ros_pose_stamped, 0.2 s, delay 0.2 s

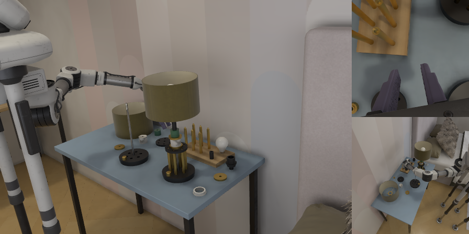R 832 -17 153, 9 -41 -91, -97 -24 0, 32. Base. Camera -259 -1215 802, 65 67 -35, 69 -72 -8
pose: {position: {x: 0.8322, y: -0.0171, z: 0.1527}, orientation: {x: 0.768, y: -0.603, z: 0.167, w: 0.134}}
gripper: {position: 0.0315}
base: {forward: 0.0000, left: 0.0000, turn_left: 0.000}

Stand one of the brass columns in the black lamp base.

pose: {position: {x: 0.8902, y: -0.1015, z: 0.1644}, orientation: {x: 0.796, y: -0.577, z: 0.151, w: 0.105}}
base: {forward: 0.0000, left: 0.0002, turn_left: 0.000}
